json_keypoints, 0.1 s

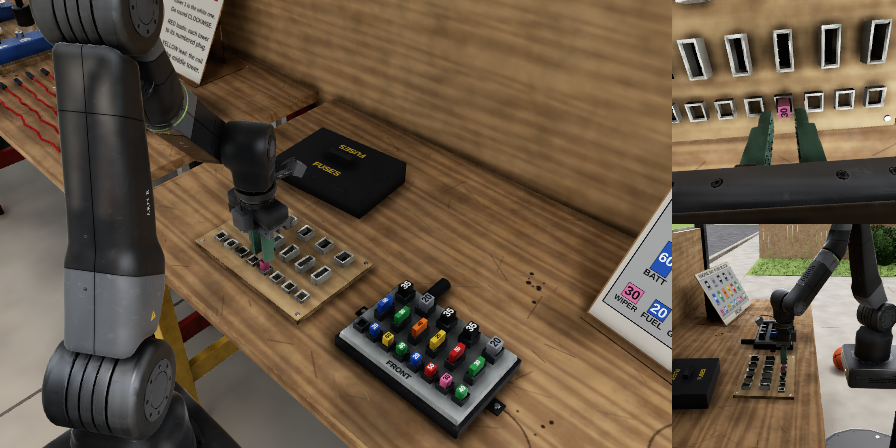R 422 162 63, 0 0 -100, -1 -100 0, 20. Base. Camera -56 -493 795, 55 54 -64, 70 -72 -1
{"arm": {"points": [422.1, 162.5, 182.9, 422.1, 182.3, 62.9, 421.9, 142.5, 62.9]}, "base": [0.0, 0.0, 0.000]}

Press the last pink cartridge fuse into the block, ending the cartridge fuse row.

{"arm": {"points": [422.1, 160.9, 175.5, 422.1, 180.8, 55.5, 421.9, 141.1, 55.5]}, "base": [-0.1, 0.2, 0.000]}
